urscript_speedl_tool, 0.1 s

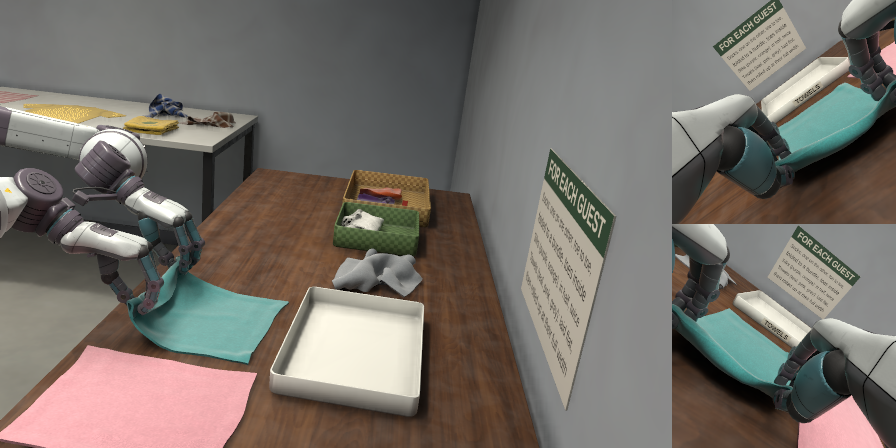R -303 535 1013, 30 95 -5, 95 -31 -6, 1, tips 22 47 152, 30 69 154, 6 68 153. L -275 537 1190, 30 95 -5, -93 30 23, 2, tips 22 -48 152, 29 -71 154, 6 -70 154. Base. Camera 1402, 3 33 94, 100 -9 0

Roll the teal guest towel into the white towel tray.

speedl(in_tool([0.009, -0.089, 0.024, 0.07, 0.01, 0.01]), a=5) # right
rq_move(255) # right
set_thumb([0.000, 0.000, 0.000]) # right
set_index([0.000, 0.000, 0.000]) # right
set_middle([0.000, 0.000, 0.000]) # right
speedl(in_tool([0.002, 0.101, 0.023, -0.16, -0.02, 0.01]), a=5) # left
rq_move(254) # left
set_thumb([0.000, 0.000, 0.000]) # left
set_index([0.000, 0.000, 0.000]) # left
set_middle([0.000, 0.000, 0.000]) # left
set_base([0.000, 0.000, 0.00])
